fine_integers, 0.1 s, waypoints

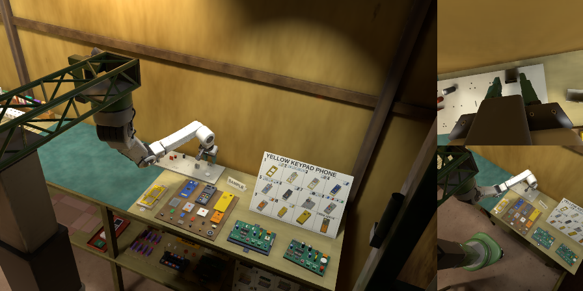R 917 -123 906, 37 2 -93, 5 -100 0, 41. Base. Camera -507 -770 2084, 76 32 -57, 43 -90 7
91664,-12313,90649,-30756,-808,-5991,4085,0,0,0

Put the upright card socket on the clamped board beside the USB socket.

91682,-12311,90009,-30756,-802,-5989,4085,26,-48,3
